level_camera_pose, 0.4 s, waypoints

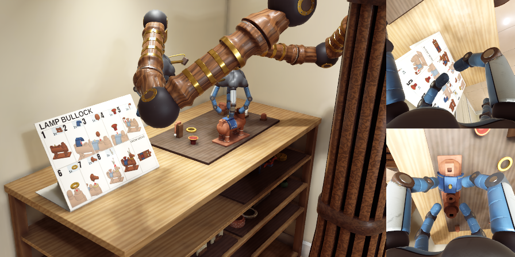R 173 638 1814, 0 100 1, -3 -1 100, 71, tips 0 -46 178, 46 -2 177, 0 44 177, -45 0 178. L -116 513 1498, 0 100 0, 95 0 -30, 21, tips 0 22 160, 142 0 161, 0 -19 159, -143 0 160. Base. Camera 1654, 1 37 93, 100 -2 0
R543660704500600501497499600071t500500500i500500500m500500500r500500500 L471628625500600500595500470021t500500500i500500500m500500500r500500500 B500500500

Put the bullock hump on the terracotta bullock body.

R555653721500600500507500600076t500498501i502502501m500504502r497500501 L471628625500600500595500470030t500502502i504500496m500494503r496500497
